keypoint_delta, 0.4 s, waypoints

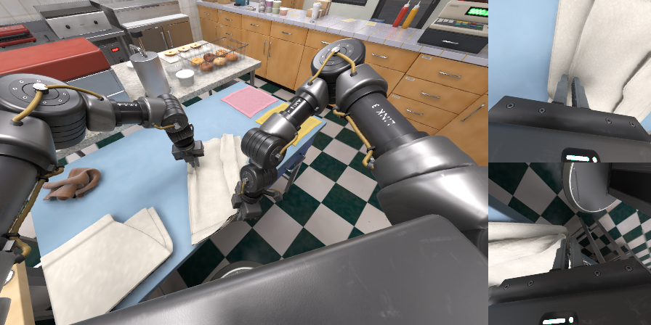R -14 546 201, -24 96 -15, 26 -8 -96, 5. L -214 563 437, 2 100 7, 98 -4 18, 10. Base. Head -14 52. Camera 1422, 0 78 62, 100 0 0

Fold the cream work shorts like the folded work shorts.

R500500500501499495499500505 L495499499495501499504501500 B500500500
